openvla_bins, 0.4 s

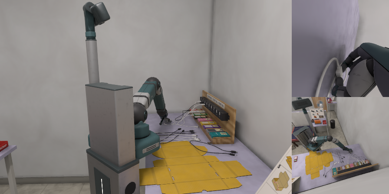R 207 219 1774, 69 54 48, -47 -17 87, 5, tips 14 32 107, 18 60 108, 6 45 62. Base. Camera 580, -3 -98 -20

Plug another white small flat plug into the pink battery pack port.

128 128 128 128 128 128 0 128 119 132 127 137 132 128 127 134 128 128 128
